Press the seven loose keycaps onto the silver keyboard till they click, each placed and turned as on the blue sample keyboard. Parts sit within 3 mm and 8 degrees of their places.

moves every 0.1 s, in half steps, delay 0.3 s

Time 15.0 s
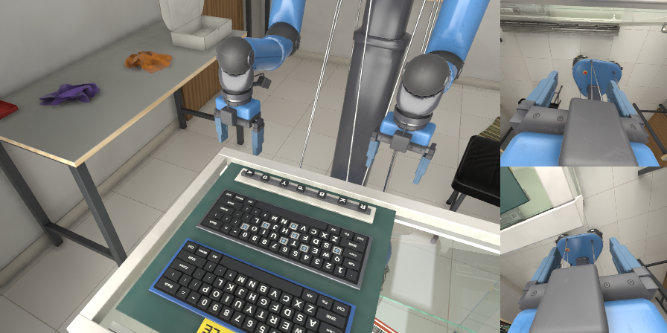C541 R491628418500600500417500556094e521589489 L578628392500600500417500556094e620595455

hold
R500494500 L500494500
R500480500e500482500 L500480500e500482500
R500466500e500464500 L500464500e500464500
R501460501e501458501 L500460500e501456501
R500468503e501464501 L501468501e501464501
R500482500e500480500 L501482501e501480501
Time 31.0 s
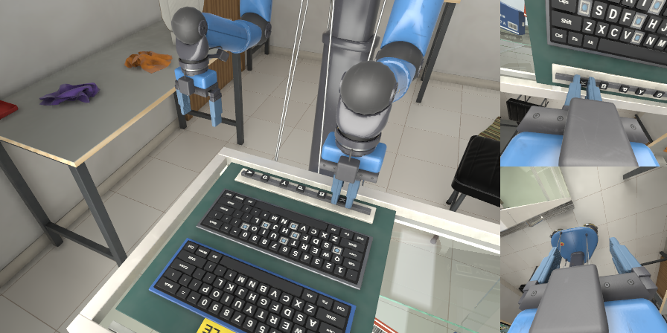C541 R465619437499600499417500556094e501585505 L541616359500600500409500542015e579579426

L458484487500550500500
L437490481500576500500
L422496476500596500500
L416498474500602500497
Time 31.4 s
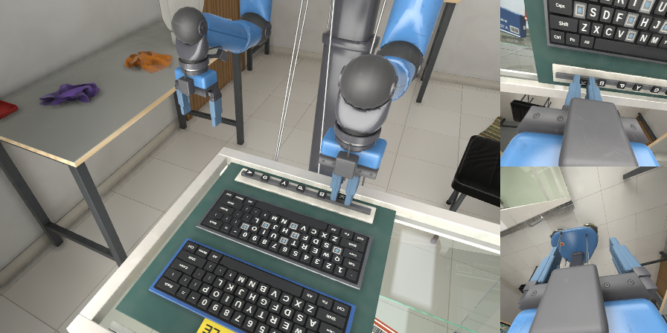C541 R465619437499600499417500556094e501585505 L539614359500600500413500550015e578578425

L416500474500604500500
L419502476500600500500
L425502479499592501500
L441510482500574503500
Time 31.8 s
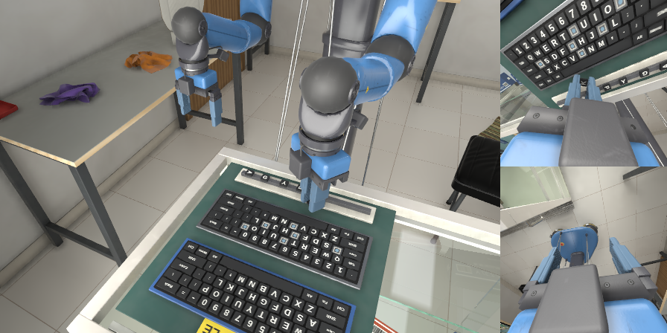C541 R465619437499600499417500556094e501585505 L523612353500600500463500593015e568572417

L460516488500554503500
L478512494499528501500
hold
hold
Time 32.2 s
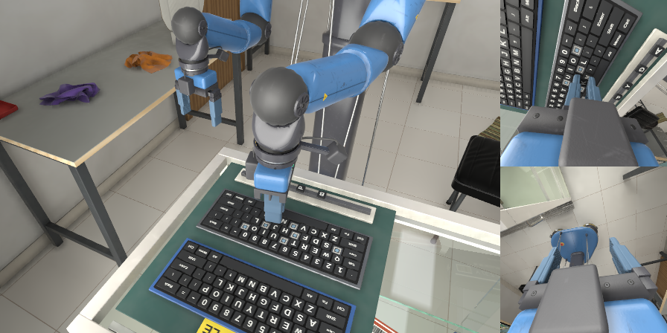C541 R465619437499600499417500556094e501585505 L507614348500600500531499595015e558563409

L503498500500500500500
hold
L500500500
L500506500
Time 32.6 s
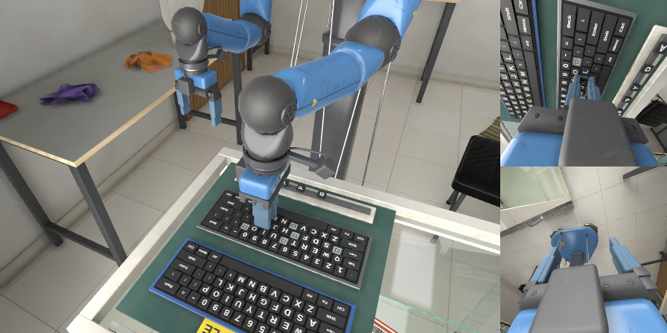C541 R465619437499600499417500556094e501585505 L504615347500600500542500591015e556561408

L500512500
L500510500
L500506500500500500506
hold
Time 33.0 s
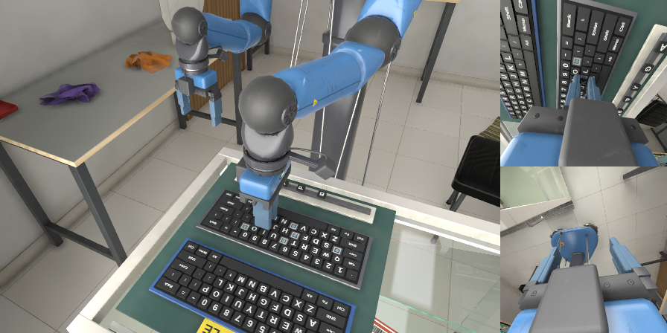C541 R465619437499600499417500556094e501585505 L505616347500600500543500590015e556561408

hold
hold
hold
L500494500
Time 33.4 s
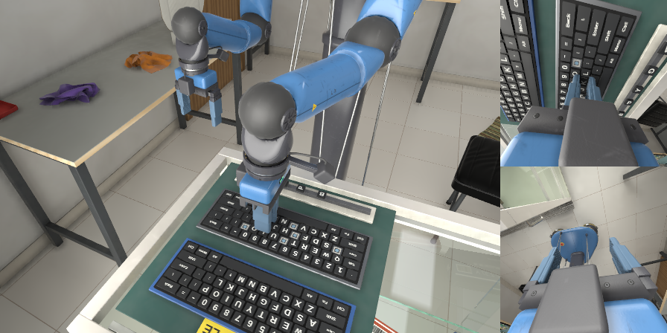C541 R465619437499600499417500556094e501585505 L505617347500600500543500590021e556561408

L500490500500500500486
L500492500
hold
hold
hold
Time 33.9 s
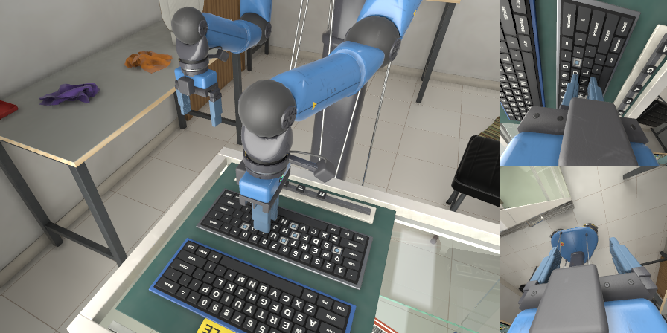C541 R465619437499600499417500556094e501585505 L504616347500600500543500590021e556561408

hold
hold
L501504501
L501510501
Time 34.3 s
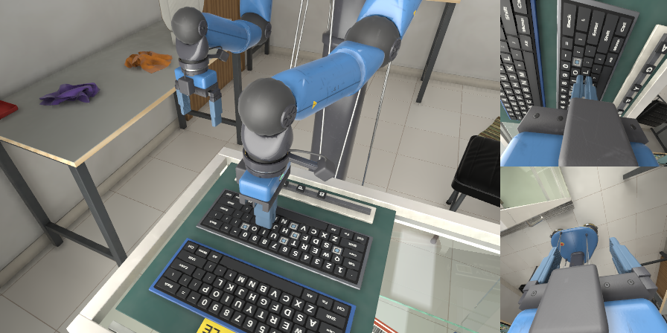C541 R465619437499600499417500556094e501585505 L504616347500600500543500590004e556561408

L501516501
L501516501
L501516501
hold
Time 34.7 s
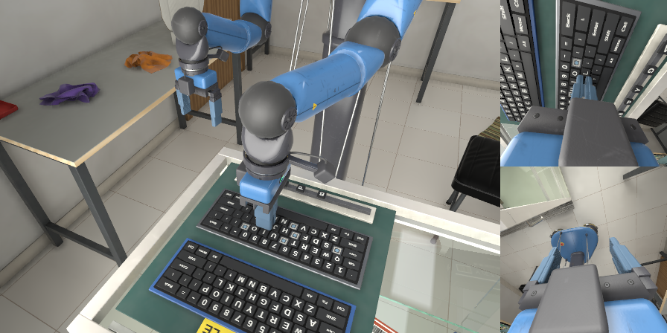C541 R465619437499600499417500556094e501585505 L505617347500600500543500590004e556561408

hold
L501498501500500500522
L506482503
L520470510
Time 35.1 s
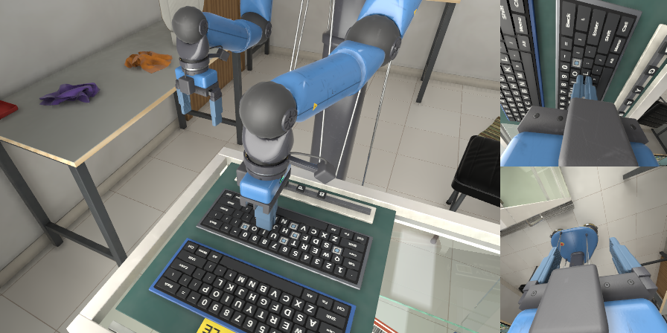C541 R465619438499600499417500556094e501585505 L505617347500600500543500591004e556561408

L541470523
L565480539
L579492546
L583500548
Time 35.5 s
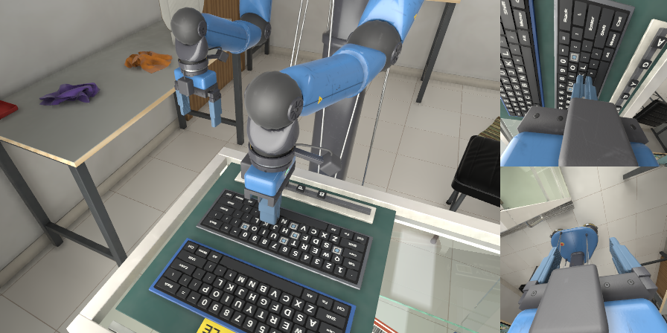C541 R465619437500600499417500556094e501585505 L508614349500600500543500590011e558563410

L579504544
L560508535
L542510524
L522506514501498499500
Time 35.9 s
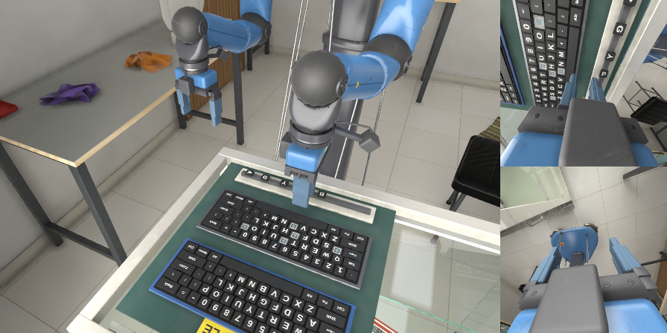C541 R465619437499600499417500556094e501585505 L524612359499600499542501591026e569574420

hold
hold
hold
L501508499
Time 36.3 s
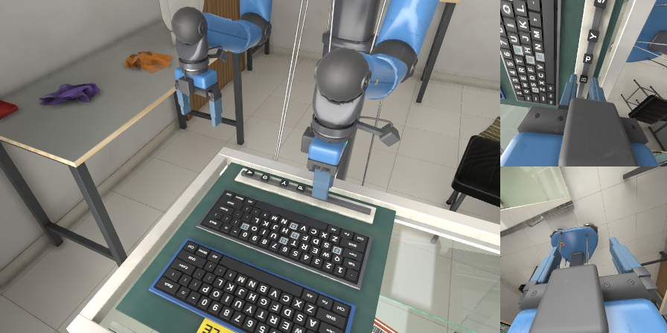C541 R465619437499600499417500556094e501585505 L532613363500600500542501591026e575579426

L501518499500502500500
L500516500
hold
hold
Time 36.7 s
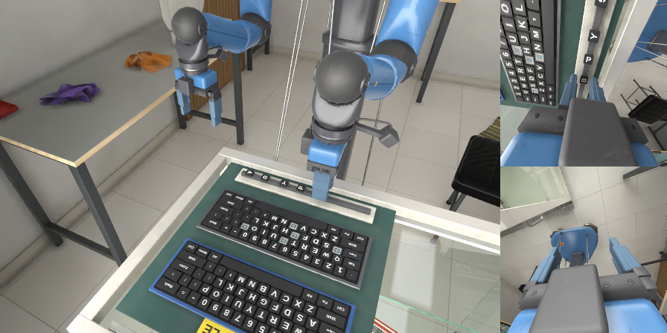C541 R465619437499600499417500556094e501585505 L532615363500600500542500591026e575579426

L500500500500500500487
hold
hold
hold
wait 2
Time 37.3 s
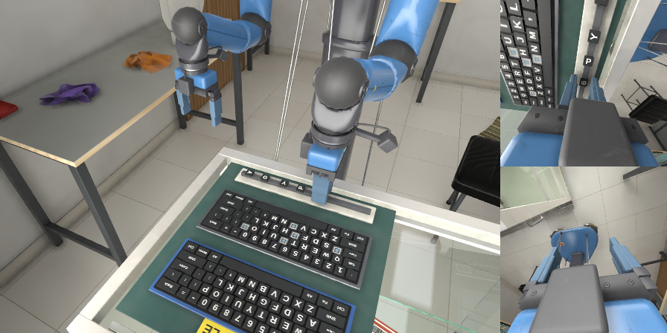C541 R465619437499600499417500556094e501585505 L532616363500600500543500591026e576579427

hold
L500490500
L497482497
L483482483
L467484465
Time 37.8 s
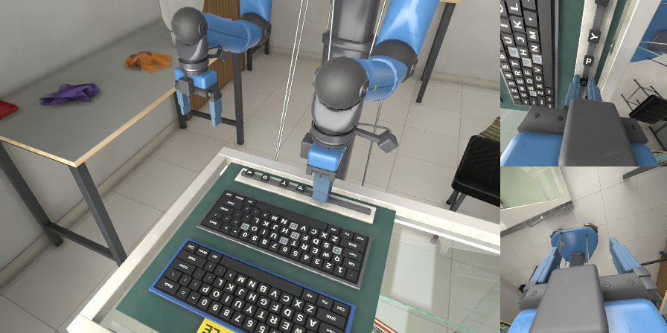C541 R465619437499600499417500556094e501585505 L532616363500600500543500591015e576579427

L450492445
L441502437
L450510445
L464516460
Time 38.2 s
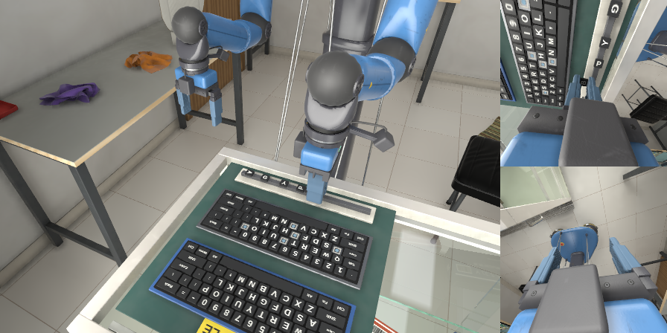C541 R465619437499600499417500556094e501585505 L527612357500600500543500591015e572576422

L482512481
L496502496
hold
hold
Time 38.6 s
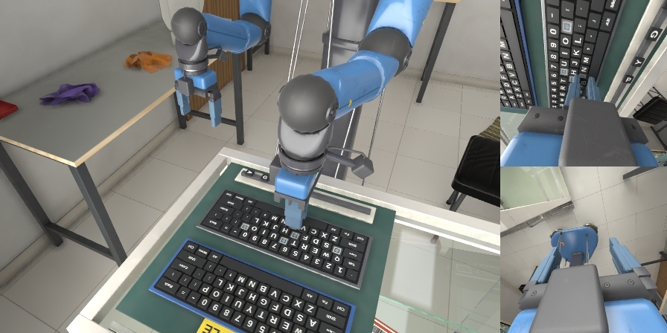C541 R465619437499600499417500556094e501585505 L517615346500600501543499590015e564567411

hold
hold
hold
L500502500
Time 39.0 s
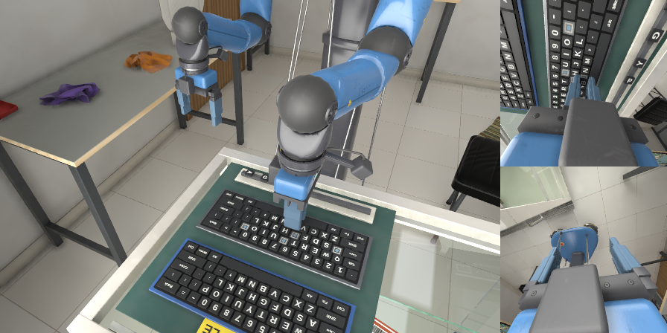C541 R465619437499600499417500556094e501585505 L517615346500600500543500591015e563567411

hold
hold
hold
L499504501
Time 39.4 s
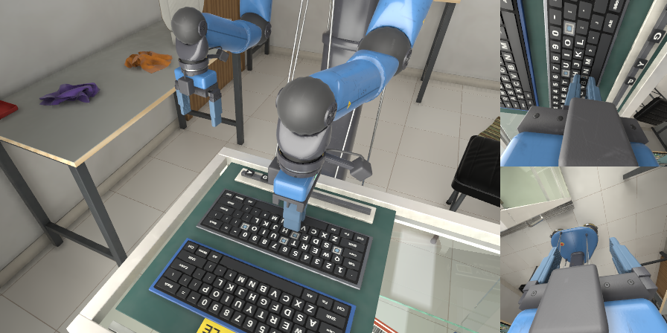C541 R465619437499600499417500556094e501585505 L517616346500600500543500591015e563567411

L499510501
L500510500
L500506500500500500506
L500502500
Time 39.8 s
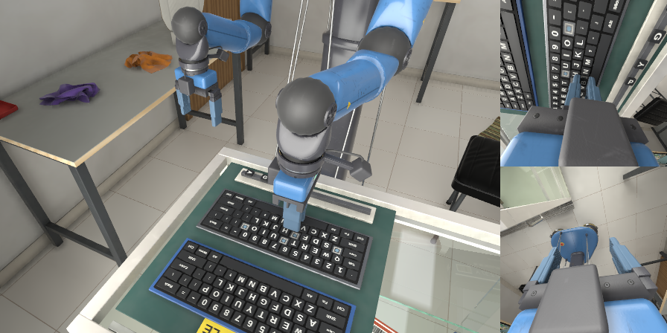C541 R465619437499600499417500556094e501585505 L517616346500600500543500591015e563567411

hold
hold
hold
L500494500
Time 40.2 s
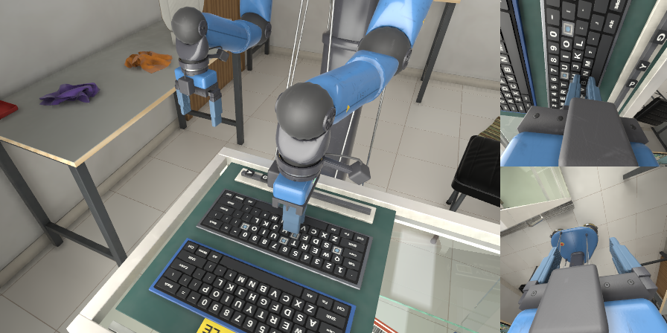C541 R465619437499600499417500556094e501585505 L517617346500600500543500591016e563567411

L500490500500500500486
L500492500
hold
hold
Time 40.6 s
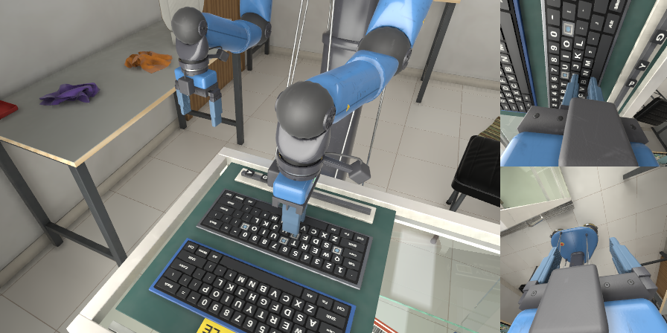C541 R465619437499600499417500556094e501585505 L517617346500600500543500591021e563567411

hold
hold
L500500500
L500504500
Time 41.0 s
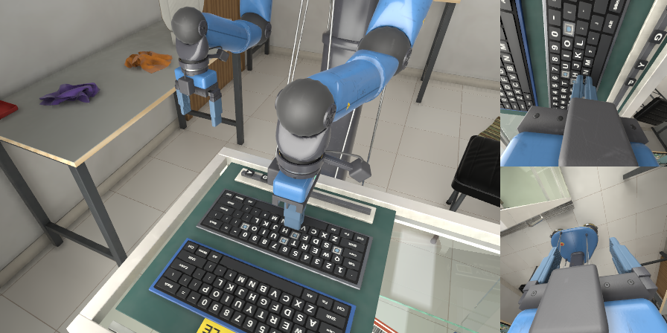C541 R465619437499600499417500556094e501585505 L517616346500600500543500591004e563567411

L500510500
L501514501
L501516501
hold
L501516501
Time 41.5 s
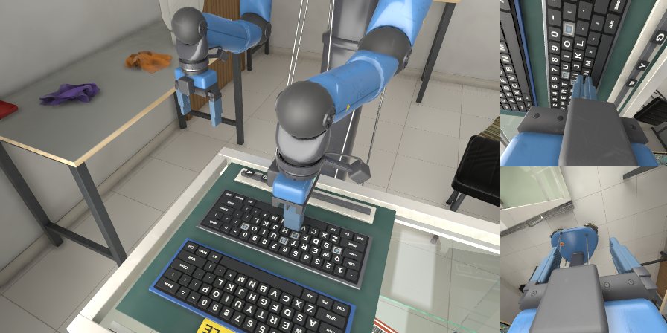C541 R465619437499600499417500556094e501585505 L517617346500600500543500591004e563567411

hold
hold
L501500501501500499522
L503484505
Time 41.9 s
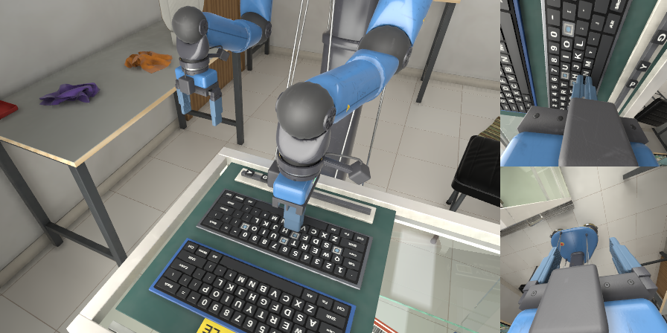C541 R465619438499600499417500556094e501585505 L517617346500600499543501591004e563567411

L506470524
L513468549
L521482572
L525496584
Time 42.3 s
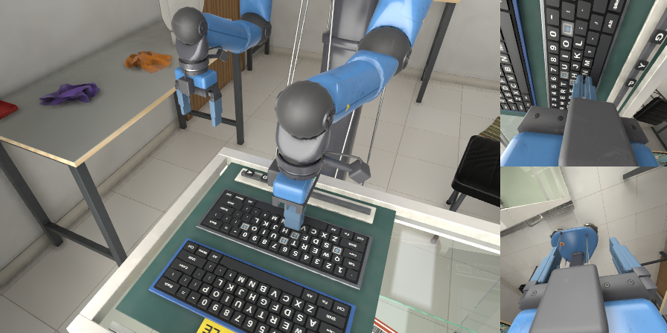C541 R465619437499600499417500556094e501585505 L517616347500600500543500591004e563567411

L520504571
L514508550
L506508527
hold
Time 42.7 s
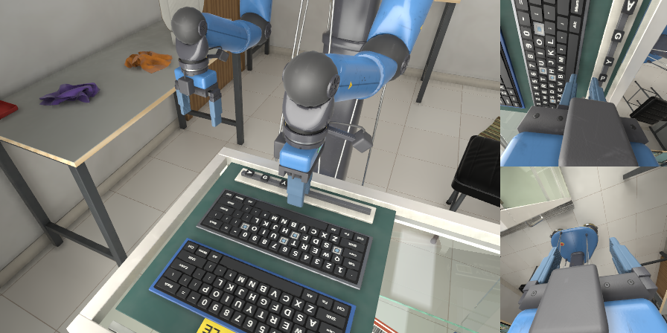C541 R465619437499600499417500556094e501585505 L521612361500600500542500591026e568574421

hold
hold
L501498501
hold
